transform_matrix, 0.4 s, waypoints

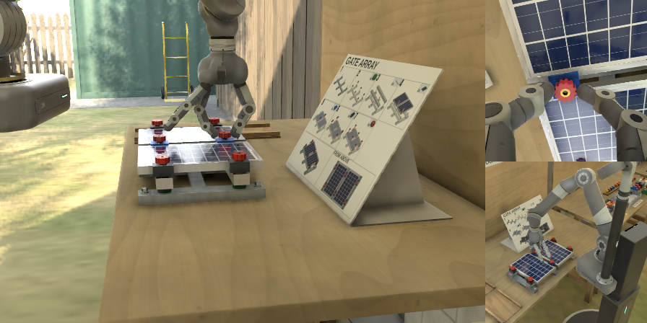R 492 212 101, 0 0 -100, -100 4 0, 27, tips 0 -27 176, 30 125 157, 0 23 178, -30 125 157. Base. Camera 555 -1069 348, -2 97 -25, 100 1 -1
matrix: -0.038 -0.999 0.003 0.492 -0.999 0.038 -0.001 0.212 0.001 -0.003 -1.000 0.101; gripper: 0.027; thumb: 0.000 -0.027 0.176; index: 0.030 0.125 0.157; middle: 0.000 0.023 0.178; ring: -0.030 0.125 0.157
base: 0.000 0.000 0.000

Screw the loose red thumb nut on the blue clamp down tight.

matrix: 0.294 -0.956 0.004 0.491 -0.956 -0.294 0.000 0.213 0.001 -0.004 -1.000 0.101; gripper: 0.007; thumb: 0.000 -0.018 0.174; index: 0.030 0.119 0.162; middle: 0.000 0.013 0.174; ring: -0.030 0.118 0.163
